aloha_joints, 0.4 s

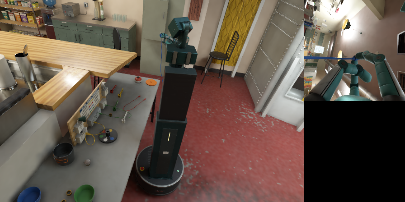R joints 15 56 124 133 -103 1, 291 125 780, -42 79 44, 21 -39 90, 20, tips 0 29 103, 11 6 148, -12 7 148. Torso joints 754. Base. Camera -1192 225 1269, 79 -4 -61, 1 -100 8
[0.264, 0.984, 2.172, 2.326, -1.801, 0.014, 0.14, 0.000, 0.029, 0.103, 0.011, 0.006, 0.148, -0.012, 0.007, 0.148, 0.754, 0.000, 0.000, 0.000]

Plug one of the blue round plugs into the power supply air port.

[0.265, 0.983, 2.163, 2.326, -1.807, 0.008, 0.04, 0.000, 0.029, 0.103, -0.002, -0.001, 0.140, 0.001, -0.001, 0.140, 0.754, -0.103, -0.008, 0.165]
